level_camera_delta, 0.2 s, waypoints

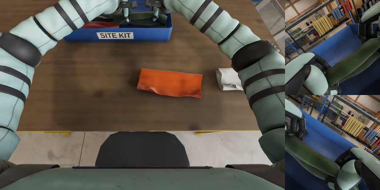R 44 342 521, -28 95 13, 0 -13 99, 0, tips 14 33 90, 16 46 90, 5 38 53. L -58 342 519, 27 95 15, 2 15 -99, 3, tips 12 -28 92, 15 -47 92, 6 -39 50. Base. Head 0 55. Camera 393, 0 93 37, 100 0 0

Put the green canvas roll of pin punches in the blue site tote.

R500503498499500500500t502515491i502488493m500499501 L500502498500500500498t504481488i503513492m500501502 B500500500
